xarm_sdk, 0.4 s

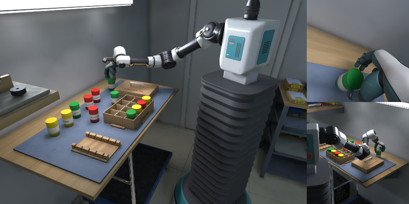R 418 -687 91, -1 0 -100, 15 -99 0, 55, tips 15 12 124, 24 82 126, 6 82 126, -10 40 66, -21 39 60. Base. Camera 962 550 603, -53 -71 -46, -81 59 1
arm.set_servo_cartesian([418.1, -686.8, 91.2, -179.8, 0.3, 8.9])
arm.set_gripper_position(489)
arm.move_thumb(15.2, 11.7, 124.3)
arm.move_index(24.1, 82.4, 125.7)
arm.move_middle(6.0, 81.6, 125.8)
arm.move_ring(-9.8, 39.9, 65.9)
arm.move_little(-21.4, 39.2, 59.9)
base.move(0.0, 0.0, 0.0)

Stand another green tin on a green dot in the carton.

arm.set_servo_cartesian([418.7, -685.9, 84.3, -179.9, 0.2, 8.9])
arm.set_gripper_position(364)
arm.move_thumb(15.2, 18.0, 124.3)
arm.move_index(24.1, 73.7, 125.7)
arm.move_middle(5.9, 71.8, 125.8)
arm.move_ring(-9.8, 39.9, 66.0)
arm.move_little(-20.7, 39.2, 59.1)
